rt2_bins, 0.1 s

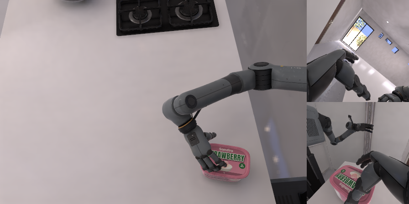R 496 -107 137, -63 13 -76, 0 99 17, 96, tips 17 -27 115, 28 92 125, 6 92 125, -17 92 121. L 452 223 274, 47 -86 -19, -88 -47 -4, 96, tips 17 13 122, 29 -106 124, 6 -107 125, -18 -107 121. Camera 671 247 1166, 3 -49 -87, -100 6 -7

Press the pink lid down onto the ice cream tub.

0 129 128 129 130 133 131 0 128 132 130 128 123 128 128 124 129 128 128 128 128 128 128 128 128 128 0 128 128 128 128 128 128 128 128 128 128 128 128
